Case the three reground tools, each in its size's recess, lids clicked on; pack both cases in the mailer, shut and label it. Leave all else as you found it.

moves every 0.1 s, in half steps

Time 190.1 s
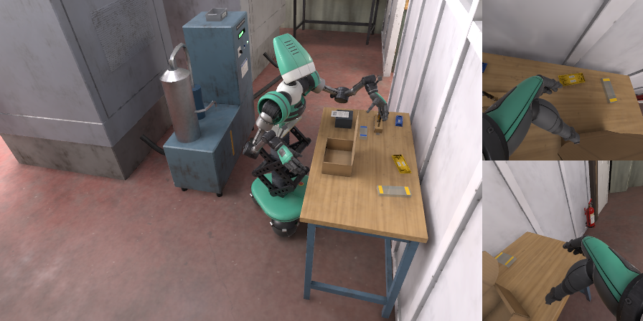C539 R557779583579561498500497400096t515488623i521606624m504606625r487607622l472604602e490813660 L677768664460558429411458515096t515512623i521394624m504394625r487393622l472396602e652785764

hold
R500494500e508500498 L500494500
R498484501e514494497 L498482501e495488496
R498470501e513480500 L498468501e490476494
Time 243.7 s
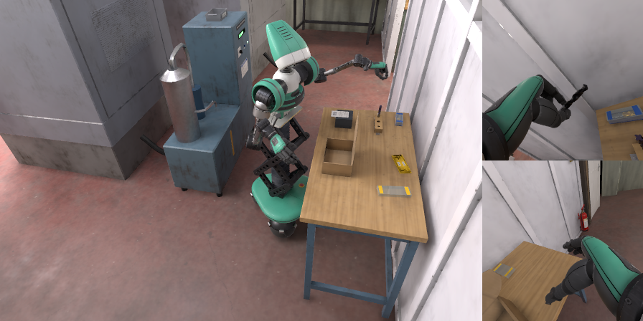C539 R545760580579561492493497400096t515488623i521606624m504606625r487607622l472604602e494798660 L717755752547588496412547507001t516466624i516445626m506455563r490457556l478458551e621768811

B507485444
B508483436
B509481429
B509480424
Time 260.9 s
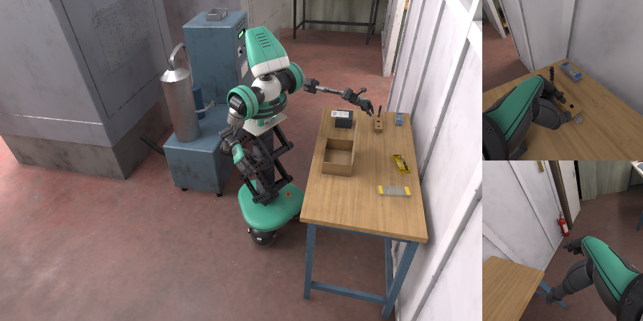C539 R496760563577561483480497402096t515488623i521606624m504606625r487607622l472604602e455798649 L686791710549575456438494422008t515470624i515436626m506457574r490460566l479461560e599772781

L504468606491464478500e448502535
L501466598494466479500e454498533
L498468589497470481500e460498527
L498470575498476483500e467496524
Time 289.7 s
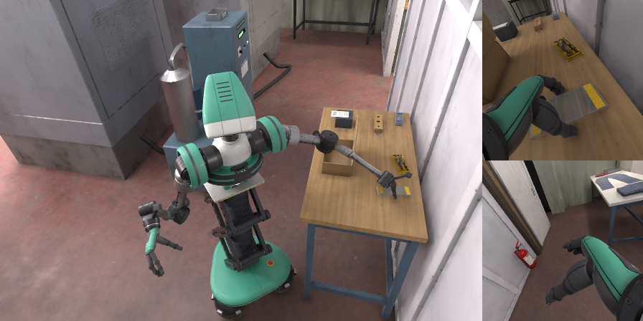C539 R411761431570561462454497411096t515488623i521606624m504606625r487607622l472604602e395798525 L674821561537593495483502401079t515500625i523406626m506406625r490460566l479461559e588753589

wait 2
Lt500497499i500504499m500505500
hold
Lt500497500i500504500m500505500
Lt500494500i500507500m500505500
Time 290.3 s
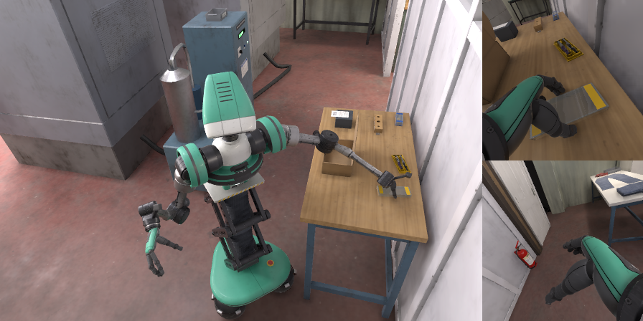C539 R411760431570561462454497411096t515488623i521606624m504606625r487607622l472604602e395798525 L674821562537593495483502401072t515497624i523411625m507410625r490460566l479461560e588753589

Lt500494500m500505500
Li500505500m500505500
Lt500495500i500506500m499505500
Lt500501500i500501500m499505500
Lt500501500m499505500
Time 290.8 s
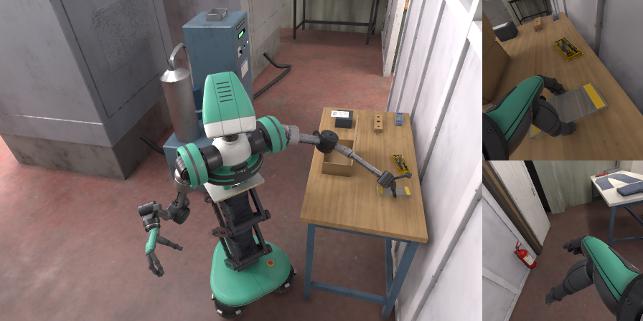C539 R411760431570561462454497411096t515488623i521606624m504606625r487607622l472604602e395798525 L674821562537593495483502401062t515493624i524416625m506415625r490460566l479461560e588753589

Lm500505500
Lm500505500
hold
Lt501487500i500506500r500500499l500500499
Lt501473497i499513499m499510498r500500497l500500497
Lt503461492i499518498m499517496
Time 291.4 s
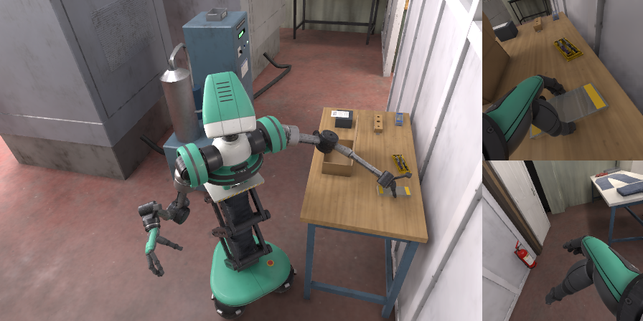C539 R411761431570561462454497411096t515488623i521606624m504606625r487607622l472604602e395798525 L674821562537593495483502402059t515492624i524418625m507417625r490460565l479461559e588753589

Lt502463493i499518498r500500497
Lt503463492i499521497m499520495r500500497l501499498
Ll501499498
Lr500500497l501499498
Li498520497r500500497l500500498
hold
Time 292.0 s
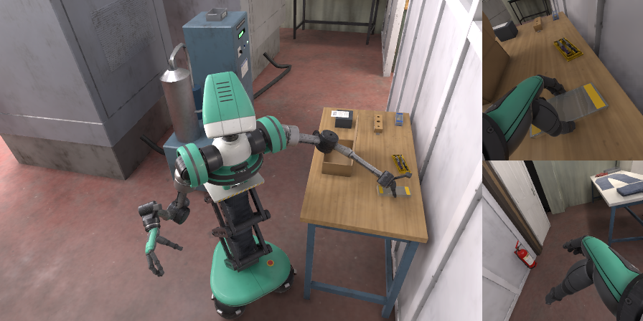C539 R411760431570561462454497411096t515488623i521606624m504606625r487607622l472604602e395798525 L674821562537593495483502401057t515490624i524418625m506418625r491460560l479460554e588753589

L499490498r500499497l500500498
L497466495500502500500
L488444481500510500500e506464526
L469434457500522500500m500519496r499499499l500499499
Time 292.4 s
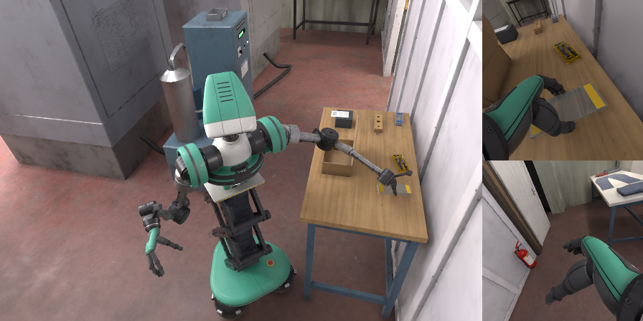C539 R412760431570561462454497411096t515488623i521606624m504606625r487607622l472604602e395798525 L674817560536593495481502402057t515491624i523418625m506418625r491459557l479460552e589749592

L454432436498532501500
L447432426498538501500
L448432423500540500500r500499499l500499499
L448432423500540500500
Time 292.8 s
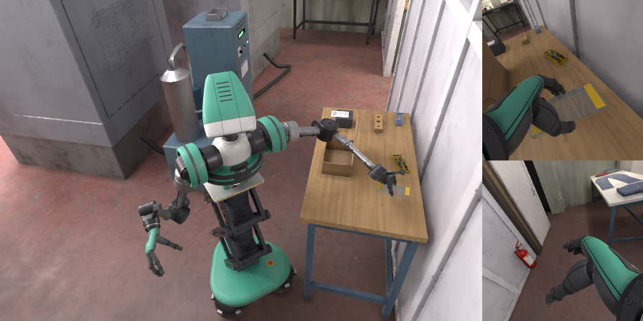C539 R411761431570561462454497411096t515488623i521606624m504606625r487607622l472604602e395798525 L664803547534593486459501409057t515491624i524418625m507418625r490458557l478459552e589741599

L448432423499540503500
L448432423499540503500
L448432423498540501500
L448432423498538501500
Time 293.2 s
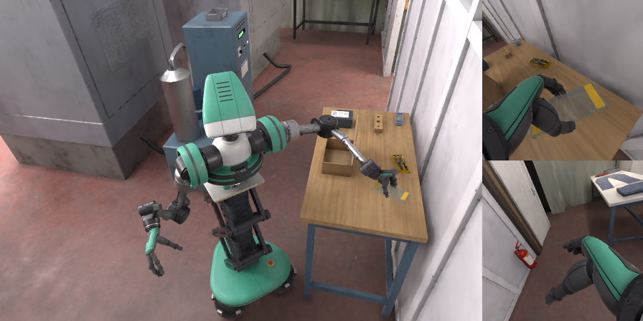C539 R411761431570561462454497411096t515488623i521606624m504606625r487607622l472604602e395798525 L651787528527593475432500427057t515491624i524418625m507418625r490458556l478458551e589737601

L448432423500538500500
L449434423500540500500
L450434424498540501500
L450434424498538501500
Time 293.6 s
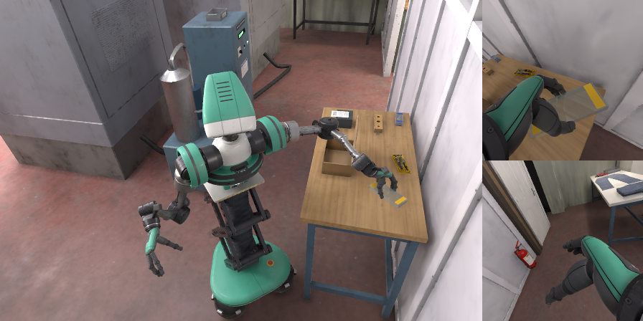C539 R411761431570561462454497411096t515488623i521606624m504606625r487607622l472604602e395798525 L640773512519593468414500449057t515491624i524418625m507418625r490458556l478458551e590738597

L448434423498538501500
L448434425498538501500e507508456
L453438430500536500500e506504459
L461450441500530500500
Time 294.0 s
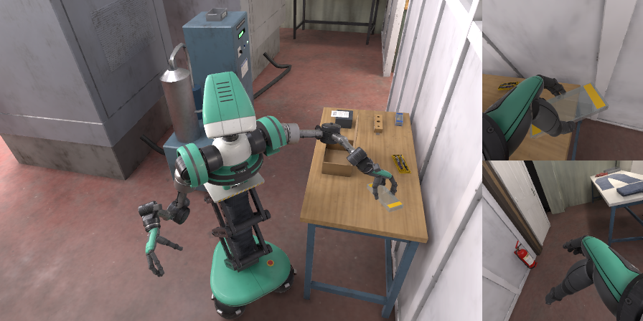C539 R411761431570561462454497411096t515488623i521606624m504606625r487607622l472604602e395798525 L629759496509593464403499474057t515491624i524418625m507418625r490458556l478458551e592741588

L473466460498520501500
L488484481498510501500
L498494496
hold
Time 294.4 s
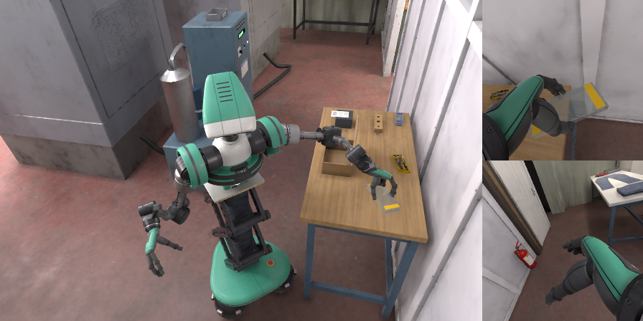C539 R411760431570561462454497411096t515488623i521606624m504606625r487607622l472604602e395798525 L626755490505593464401499483057t515491624i524418625m507418625r490458556l478458551e592741584

hold
hold
B498502500
B496504499
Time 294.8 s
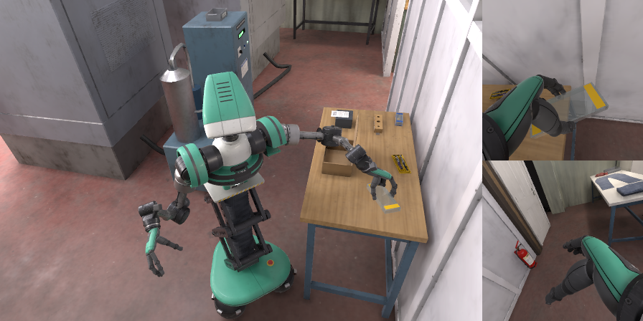C539 R411761431570561462454497411096t515488623i521606624m504606625r487607622l472604602e395798525 L626755491505593464401499483057t515491624i524418625m507418625r490458556l478458551e592741584

B493506498
B491508498
B488511498
B486513497
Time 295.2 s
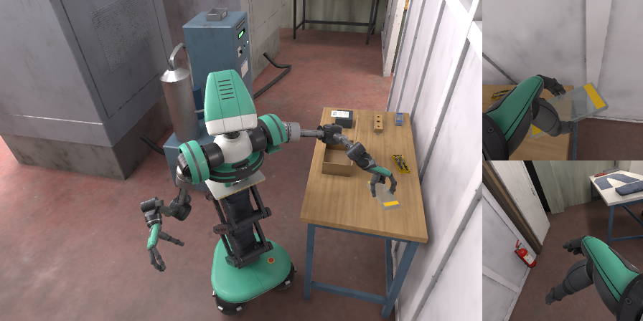C539 R412761437569561462454497411096t515488623i521606624m504606625r487607622l472604602e396798531 L627755495505593463401499484057t515491624i524418625m507418625r490458556l478458551e593741588

B483515496
B481518496
B479520496
B477521495
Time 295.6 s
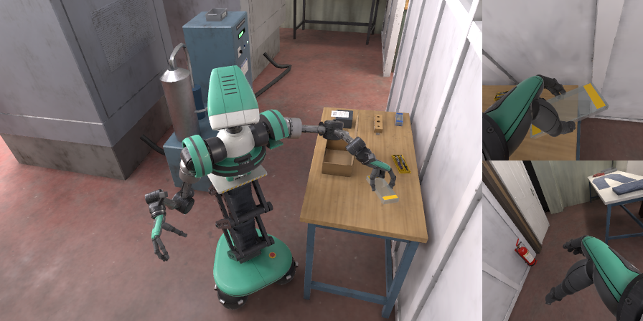C539 R413761447569561461453497412096t515488623i521606624m504606625r487607622l472604602e399798542 L629755503505593463401499485057t515491624i524418625m507418625r490458556l478458551e597741597

B474523494
B473526494
B471527494
B469528493
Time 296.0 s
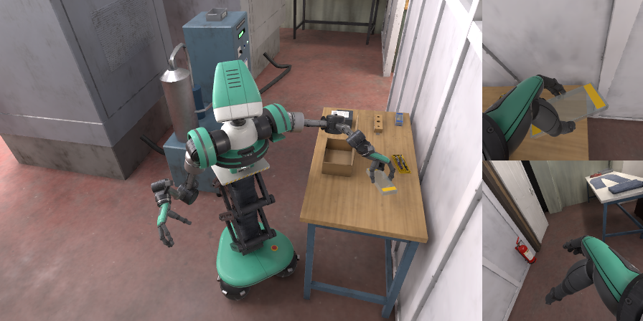C539 R416761465568561460451497413096t515488623i521606624m504606625r487607622l472604602e403798558 L633755517504593463401499487057t515491624i524418625m507418625r490458556l478458551e601741610

B467530493
B466532493
B464533492
B463534491
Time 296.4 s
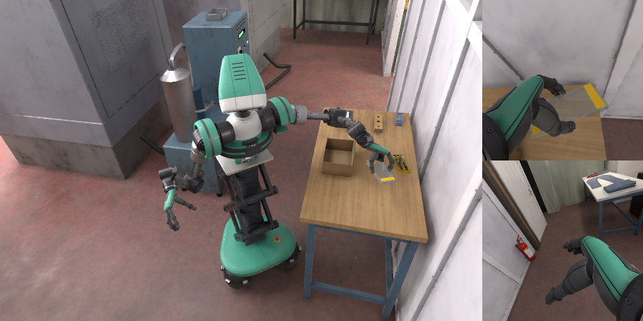C539 R419761483567561458449497414096t515488623i521606624m504606625r487607622l472604602e408798578 L636755530503593463401499489057t515491624i524418625m507418625r490458556l478458551e608741625

B462536492
B461537492
B460537491
B459538491
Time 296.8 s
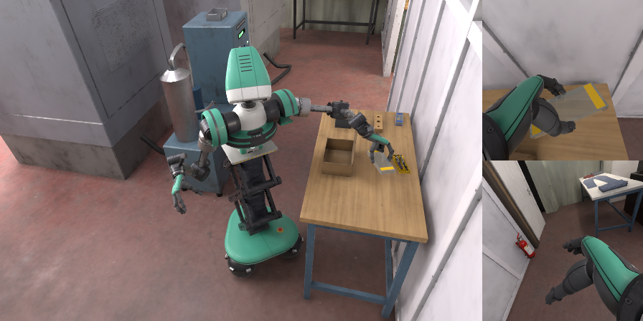C539 R424760509566561456447497415096t515488623i521606624m504606625r487607622l472604602e415798601 L643755550502593463400499492057t515491624i524418625m507418625r490458556l478458551e616741643

B458539491
B458539491
B458539491
B458539491
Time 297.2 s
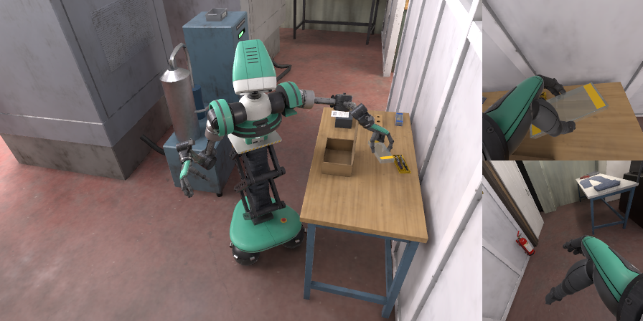C539 R429760534565561455445497417096t515488623i521606624m504606625r487607622l472604602e423798626 L649755569501593463400499494057t515491624i524418625m507418625r490458556l478458551e625741663

B457540490
B457540490
B458539491
B459538491
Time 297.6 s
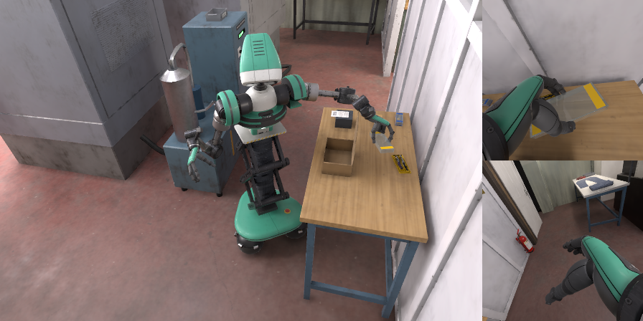C539 R435760558564561453442497418096t515488623i521606624m504606625r487607622l472604602e431798650 L656755587500593463400499497057t515491624i524418625m507418625r490458556l478458551e634741682

B459539491
B459538491
B460537492
B461536492
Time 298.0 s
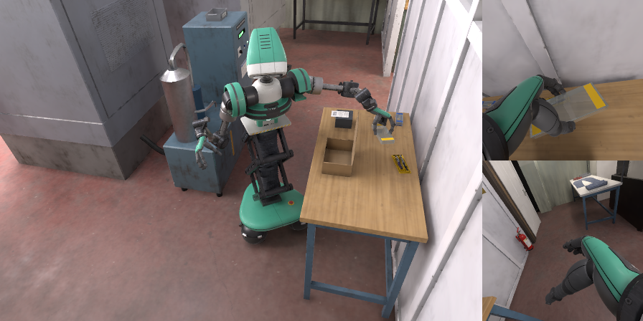C539 R441760579563561451441497420096t515488623i521606624m504606625r487607622l472604602e440798674 L662755603499593463400499500057t515491624i524418625m507418625r490458556l478458551e644741700

B462535492
B463534492
B465533492
B466532492
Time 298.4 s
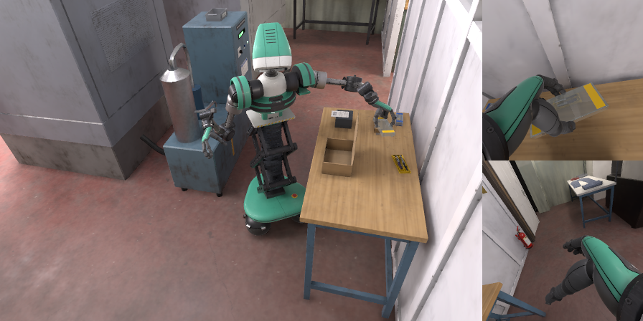C539 R448760602561561450438497421096t515488623i521606624m504606625r487607622l472604602e449798695 L670755620498593463400499502057t515491624i524418625m507418625r490458556l478458551e653741716

B467530493
B469528493
B472526494
B473525494
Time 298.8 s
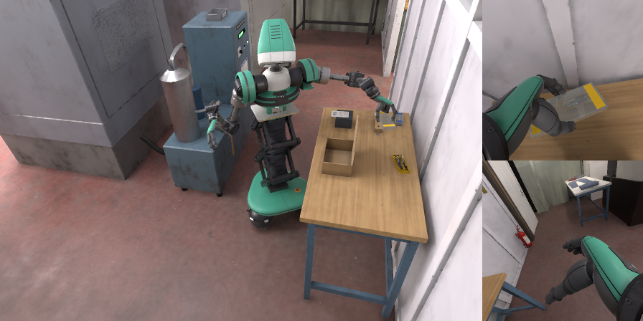C539 R454760619560561449437497422096t515488623i521606624m504606625r487607622l472604602e456798712 L676755633497593463400499504057t515491624i524418625m507418625r490458556l478458551e661741730

B475523495
B477521495
B480519496
B481517496
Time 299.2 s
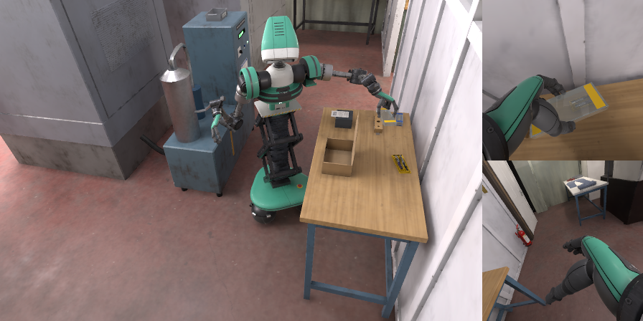C539 R458760632560561448436497423096t515488623i521606624m504606625r487607622l472604602e462798725 L681755643497593463400499505057t515491624i524418625m507418625r490458556l478458551e667741740

B484515496
B486513497
B489510498
B491508498
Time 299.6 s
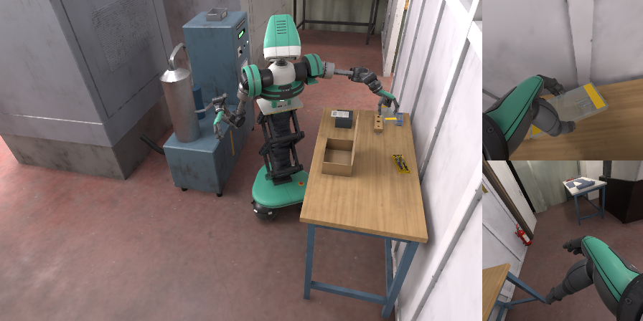C539 R461760638559561447435497424096t515488623i521606624m504606625r487607622l472604602e466798733 L683755648497593463400499506057t515491624i524418625m507418625r490458556l478458551e671741746

B494506498
B496504499
hold
hold
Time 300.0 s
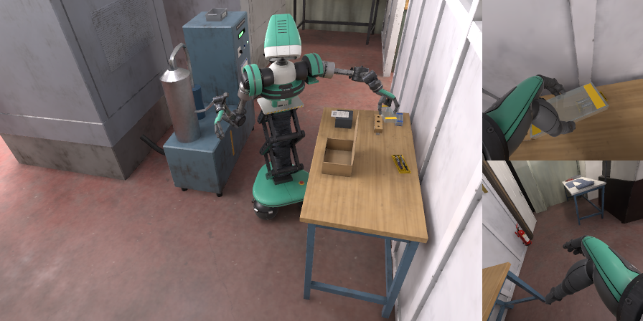C539 R462760641559561447435497424096t515488623i521606624m504606625r487607622l472604602e467798736 L684755649496593463400499507057t515491624i524418625m507418625r490458556l478458551e672741748

hold
L509516491
L520536481
L532558470
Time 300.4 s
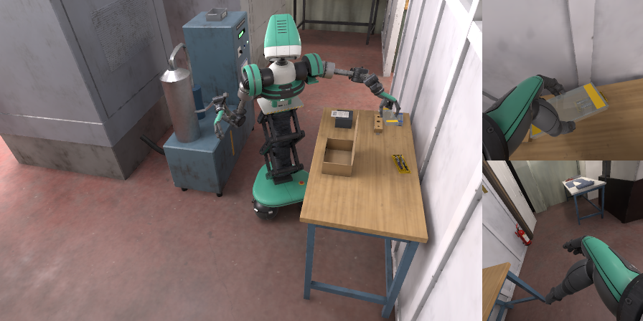C539 R461760641559561447435497424096t515488623i521606624m504606625r487607622l472604602e467798736 L686760646496593463400499507057t515491624i524418625m507418625r490458556l478458551e672742747

L539568462
L544576458
L544578458
L544580458
